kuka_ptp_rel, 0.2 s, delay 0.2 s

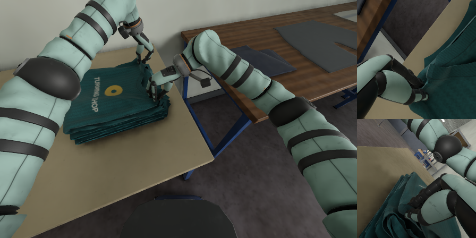R joints 85 33 -45 85 138 -80 -28, 504 76 108, -13 38 -92, -32 86 40, 0, tips 12 31 105, 18 42 106, 3 43 106. L joints 103 32 -46 42 108 -115 -3, 704 155 110, -5 47 -88, -38 81 45, 0, tips 12 -30 106, 18 -42 105, 3 -42 106. Torso joints 120. Base. Head 0 40. Camera 233 0 406, 53 0 -85, 0 -100 0

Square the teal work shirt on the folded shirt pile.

R: PTP_REL {A1 -0.36, A2 0.25, A3 0.14, A4 -0.22, A5 0.29, A6 -0.40, A7 -0.46}
L: PTP_REL {A1 0.53, A2 -1.33, A3 -0.19, A4 -2.24, A5 -1.05, A6 1.09, A7 -1.35}
